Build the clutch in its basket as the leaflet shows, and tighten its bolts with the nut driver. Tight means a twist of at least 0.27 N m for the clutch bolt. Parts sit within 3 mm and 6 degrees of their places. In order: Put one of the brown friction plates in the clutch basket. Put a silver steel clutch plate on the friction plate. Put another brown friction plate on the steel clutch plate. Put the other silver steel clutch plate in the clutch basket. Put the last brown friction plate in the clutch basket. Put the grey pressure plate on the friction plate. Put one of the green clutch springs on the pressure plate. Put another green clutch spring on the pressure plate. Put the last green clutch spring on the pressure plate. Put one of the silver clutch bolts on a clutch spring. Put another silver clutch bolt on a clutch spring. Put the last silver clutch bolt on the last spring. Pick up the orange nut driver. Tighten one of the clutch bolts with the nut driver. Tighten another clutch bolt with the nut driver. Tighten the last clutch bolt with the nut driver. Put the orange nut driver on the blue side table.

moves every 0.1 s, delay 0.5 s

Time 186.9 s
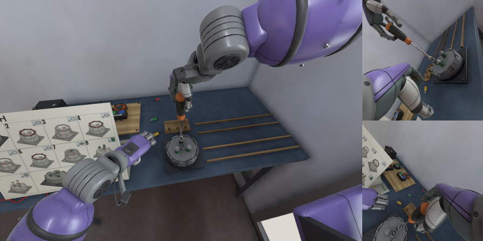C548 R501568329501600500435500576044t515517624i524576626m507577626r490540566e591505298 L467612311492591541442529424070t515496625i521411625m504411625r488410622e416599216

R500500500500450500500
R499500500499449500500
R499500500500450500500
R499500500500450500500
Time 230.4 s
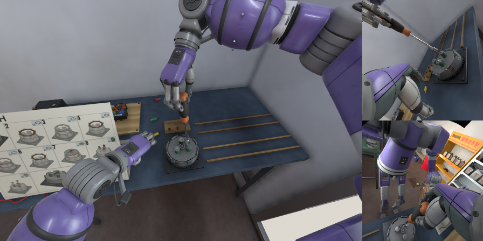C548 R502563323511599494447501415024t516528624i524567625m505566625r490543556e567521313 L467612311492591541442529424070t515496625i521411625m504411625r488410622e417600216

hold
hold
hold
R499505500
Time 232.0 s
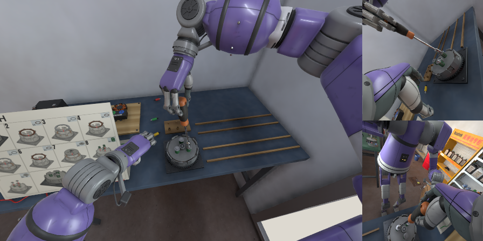C548 R501567323513599495430505429024t516528624i525567625m506567625r490543556e574521311 L467612311492591541442529424070t515496625i521411625m504411625r488410622e416600216

R502500499505541499500
R506500497505540501500
R510500496506541503500
R512500494506541505500
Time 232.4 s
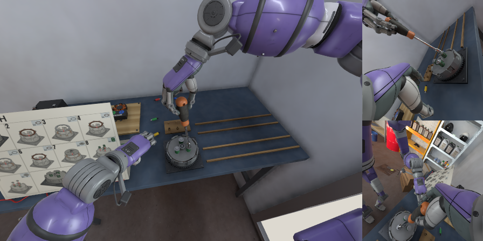C548 R502568323513599495402512483024t516528624i525567625m506567625r490543556e587518304 L467612311492591541442529424070t515496625i521411625m504411625r488410622e416600216

R512500494505541505500
R512501495504542505500e504495495
R511501496504542505500e497493501
R507501497503542504500e483487509
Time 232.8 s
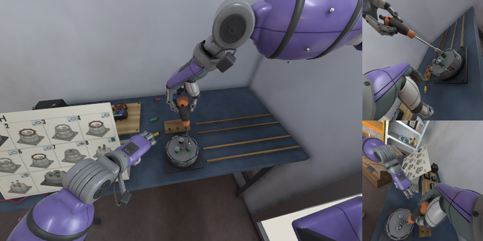C548 R504567322509600496409510541024t515528624i525567625m506567625r490543556e595512298 L467612311492591541442529424070t515496625i521411625m504411625r488410622e417600216

R503500499501542501500
R500500500500543500500
R499501500500543500500
R499501500500542500500e453484517
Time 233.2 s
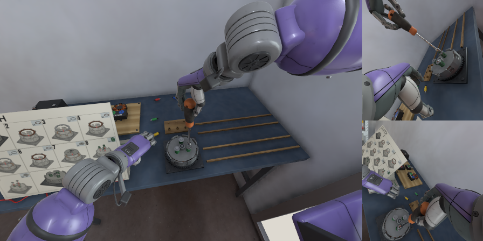C548 R509567320501600500447500585024t515528624i525567625m506567625r490543556e597510295 L467612311492591541442529424070t515496625i521411625m504411625r488410622e416600216

R499500500499541499500t506539482
R499500500499542499500e455487510
R499501499500542500500e457483504
R499500499500542500500e460476497
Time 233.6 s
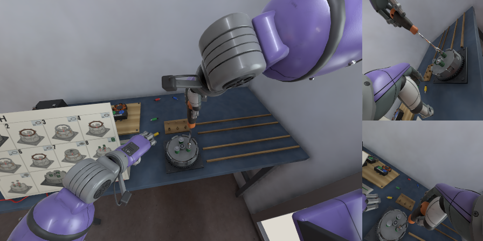C548 R509567319499600502504498600024t515528624i525567625m506567625r490543556e583504303 L467612311492591541442529424070t515496625i521411625m504411625r488410622e417600216

R500500500500540500500e461474492
R499501501500536500500
R499501500500527500500
R500501500500515500500
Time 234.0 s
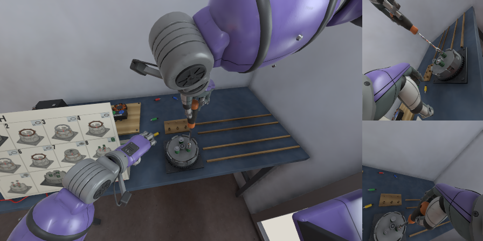C548 R509567319500600501559499581024t516528624i525567625m506567625r490543556e565497306 L467612311492591541442529424070t515496625i521411625m504411625r488410622e417600216

hold
hold
hold
R500501500500499500500t502521493i498489497m500490496
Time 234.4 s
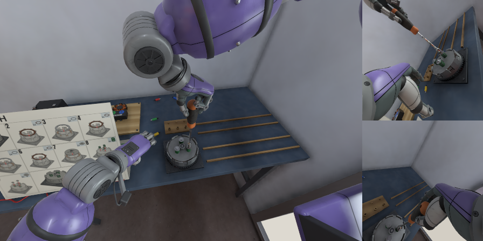C548 R509568319500600501590499543024t516528624i525567625m506567625r490543556e554492305 L467612311492591541442529424070t515496625i521411625m504411625r488410622e417600216

R500501500500498500500t499500500i500499500m500499500
R500501500500495499500t500499500i500501500m500501500e500496498
R500500500500489499500t500499500i500502500m500502500
R500500500500472500500t500499500i500502500m500502500
R501500500499456500500t500498500i500502500m500502500
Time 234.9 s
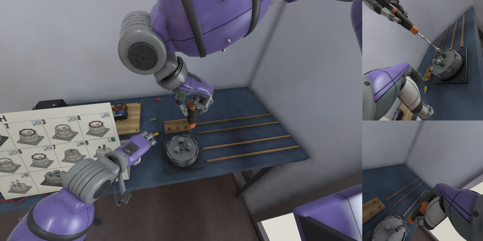C548 R509568319500600501592499539024t517528624i525567625m506567625r490543556e553492305 L467612311492591541442529424070t515496625i521411625m504411625r488410622e416600216

R501500500499447500500t499491500i499508500m500508500r500499504e538499492
R500500500500445500500t499492500r500497506
R500500500500446500500t499495500i499504500m500504500r500497507
R500500500500445500500r500499505e559517485
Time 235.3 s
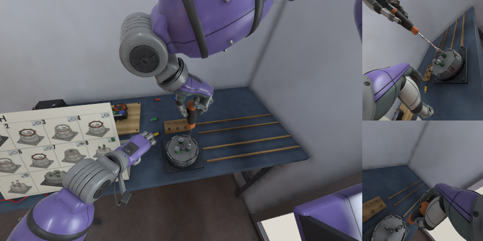C548 R509568319501600501587499550029t516525624i525570625m506569625r490543556e555491305 L467612311492591541442529424070t515496625i521411625m504411625r488410622e417600216

R501500500500444499500i500499500r500500504
R501500500500446499500
R500500500499449500500e547525479
R500500501499451500500
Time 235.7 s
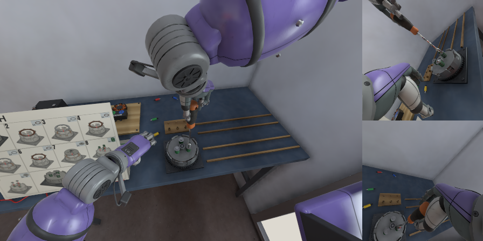C548 R509568319501600501531499595044t515517624i524577626m506576625r490541561e573492301 L467612311492591541442529424070t515496625i521411625m504411625r488410622e416600216

R500499501499454500500
R500501501499456500500
R500500502499458501500e509525502
R500500501499457500500e502534510 Le500501500
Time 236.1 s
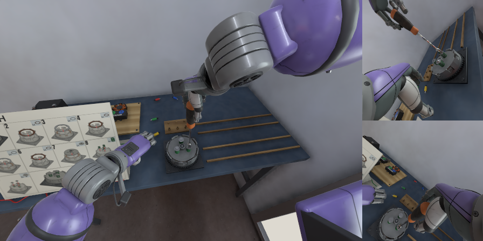C548 R509568319502600501454500589045t515517624i524576626m506576625r490540565e595502293 L467612311492591541442529424070t515496625i521411625m504411625r488410622e416599216

R501501501499455500500e494534516
R501501501500451500500
R500500500500448500500
R499499499500444499500
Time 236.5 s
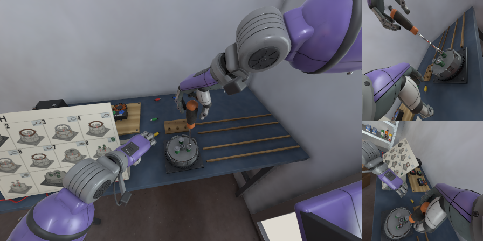C548 R509568319502600501410501543045t515517624i524576626m506576625r490540566e602510290 L467612311492591541442529424070t515496625i521411625m504411625r488410622e416600216

R499500500499445499500e462504527
R499501500499444499500
R499501500500445499500e455499523
R500501500500445499500e455495519
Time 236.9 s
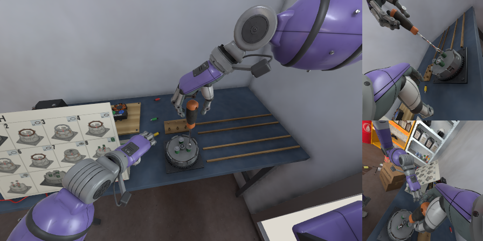C548 R509568319501600501402501479044t515517624i524576626m506576625r490540566e597520298 L467612311492591541442529424070t515496625i521411625m504411625r488410622e416600216

R500500500500445499500
R500500500500460499500e468495510
R500500500501481499500
R501500500501495499500
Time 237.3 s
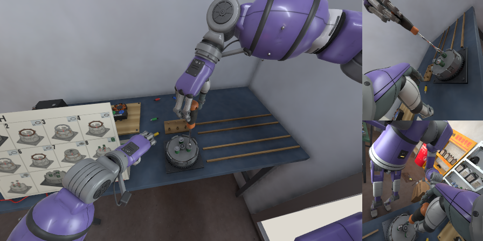C548 R509568319500600500445500416044t515517624i524576626m506576625r490540566e581522308 L467612311492591541442529424070t515496625i521411625m504411625r488410622e417600216

hold
Rt500501500i500498500
R499500501501501499500t500507500i500493500m501494500
R499500502501502500500t500511500i500489500m501490500
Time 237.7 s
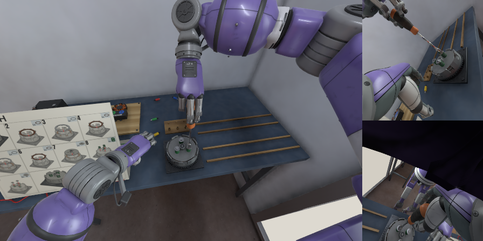C548 R509568319500600500507500400044t515517624i524576626m506576625r490540566e568520313 L467612311492591541442529424070t515496625i521411625m504411625r488410622e417600216

R500500502500503500500t500508499i499496499m500497499
R500500501500504500500t500499500i500498500m500499500
R500500501500508500500t500505499i500496499m500497499
R500500500500512500500t502522494i499487497m499488497r500501498
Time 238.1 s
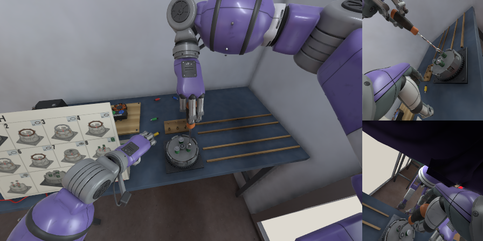C548 R509568319501600500508500400043t515517624i524575626m506576625r490540566e568520313 L467612311492591541442529424070t515496625i521411625m504411625r488410622e417600216

R501500500500526500500t504537486i498481494m499482493r500500497
R501500500501544500500t505540482i497480493m499481492r500500497e535499487
R501500500501556501500t504538483i497479493m500481492r500500497
R501500500501558501500t504535485i497481493m500482493r500500497e548497476
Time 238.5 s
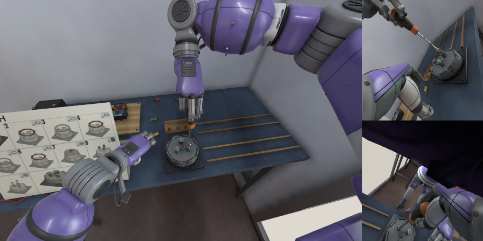C548 R508568319501600501503501400030t515524624i524568625m506570625r490540566e569520312 L467612311492591541442529424070t515496625i521411625m504411625r488410622e416600216

R500500500500559501500t503531487i497483494m499484494r500500497
R500500500500559501500t502525491i497487496m499488496r500501497e542494471
R500500500501557502500t502518494i498490497m499491497r500501497
R500500500501553502500t501514496i498492498m500493498e527487474
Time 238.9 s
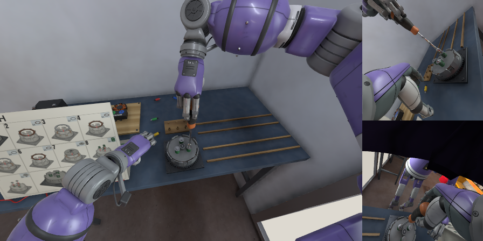C548 R509568320502600501459502409024t515528624i524565625m506567624r490540562e581520308 L467612311492591541442529424070t515496625i521411625m504411625r488410622e417599216

R500500499501548501500t501510498i498494499m500495499r500501498
R500500500501546501500t501511498
R500500500500546501500t502514497i499493498m500494498r500501499
R500500499500546501500t502518495i499492497m500492497e494483499
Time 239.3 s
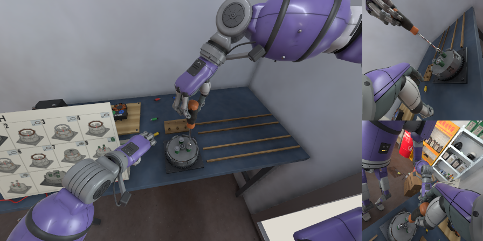C548 R509568320502600500405502470024t515527624i524565625m506567625r490541558e598518297 L467612311492591541442529424070t515496625i521411625m504411625r488410622e417600216

R499500500500547500500t502517495
R499500501501549500500t502518495i499491498
R499500501501553501500t502522493i498489497m500490496e462475520
R499500501501557501500t502524493i498488497m500489496
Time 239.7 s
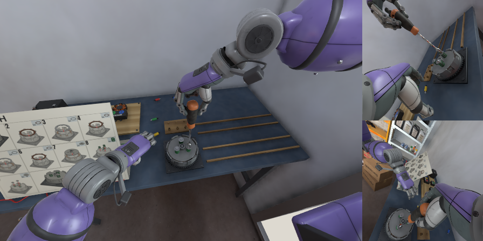C548 R509568320501600501407501537026t515526624i523565625m506567625r490542556e603513291 L467612311492591541442529424070t515496625i521411625m504411625r488410622e417600216

R500500501501559500500t502523493
R499500501501560500500t502522493m500490496e436479522
R499500500500560500500t502520494i498489497
R500500499500559500500t502518495i498490497m499491497e445489511
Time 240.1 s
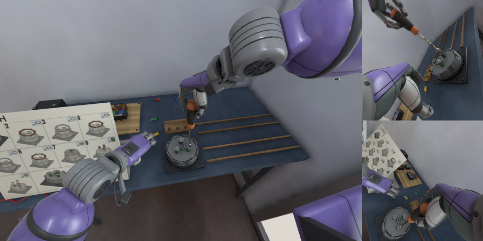C548 R509568320501600500450500587025t515526624i524565625m506567625r490543556e593505296 L467612311492591541442529424070t515496625i521411625m504411625r488410622e417600216

R500500499500559500500t502517495i499491497m499492497e449487504
R500500499500555499500t502516495e455484498
R499501500500540500500t502515496e469486495
R500502500500523500500t502517495
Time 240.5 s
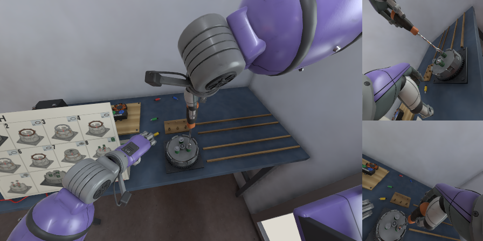C548 R509568320500600501530499595025t515527624i524565625m507567625r490543556e569496305 L467612311492591541442529424070t515496625i521411625m504411625r488410622e417600216

R500501500500510500500t503521494i498489497m500490497
R500501500t503523493i498488496m500489496
hold
Rm500490496
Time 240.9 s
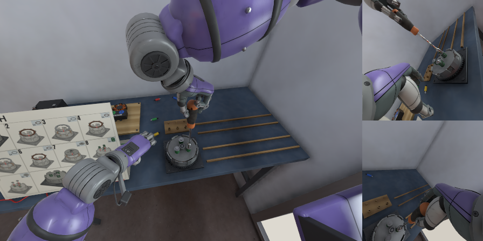C548 R509568320501600501589499546025t515526624i524565625m506567625r490543556e553491305 L467612311492591541442529424070t515496625i521411625m504411625r488410622e417600216

Rt501515496i499492498m500493498
R500501500500499500500t500504500i500498500m500498500
R500501500500497500500t500499500i500501500m500501500
R500501500500494500500t500499500i500501500m500501500
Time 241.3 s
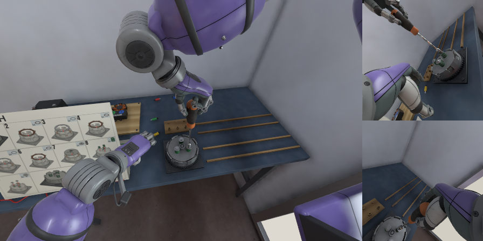C548 R509568320501600501594499533024t515526624i524565625m506566625r490543556e551490304 L467612311492591541442529424070t515496625i521411625m504411625r488410622e417600216

R500501500500486500500t500499500i500502500m500502500
R500501500500468500500t500498500i500503500m500503500
R500500500500453500500t500494500i500508500m500507500r500499502e527496494
R501500500500445500500t500494500i499508500m500507500r500499505
R501499500499445499500r500498506
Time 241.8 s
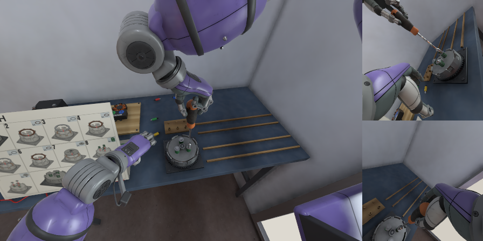C548 R509568319501600501593499537028t515524624i524566625m506568625r490543556e552490304 L467612311492591541442529424070t515496625i521411625m504411625r488410622e417600216

R500500500499444499500t500498500r500498506e554509489
R500500500500444500500i500501500r500499505e561521487
R500500499500444500500
R501501500499445500500
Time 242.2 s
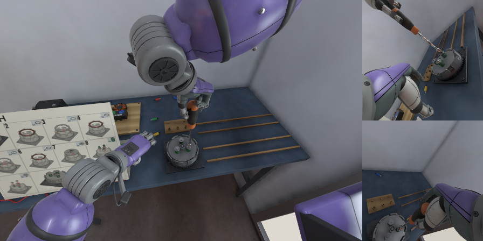C548 R509568320501600501558499582039t515519624i524574625m506574625r490542558e562489303 L467612311492591541442529424070t515496625i521411625m504411625r488410622e417600216

R501500501499448500500r500500501
R501500501499451500500
R500500500499453500500
R500500501499456500500
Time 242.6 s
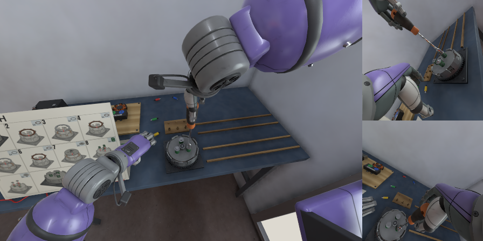C548 R508568319501600501482500598043t515518624i524576625m506576625r490540565e585497298 L467612311493591541442529424070t515496625i521411625m504411625r488410622e416600216

R500500501500457501500e507521501
R500500501500456501500
R501501501500455500500
R500500501500451499500
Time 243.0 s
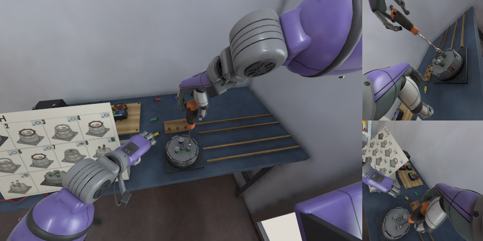C548 R509568319502600501422501562044t515518624i524576625m506576625r490540566e600507291 L467612311492591541442529424070t515496625i521411625m504411625r488410622e416600216

R499500500499447499500
R499500500499445499500
R499500500499445500500e462505527
R500500499500443500500
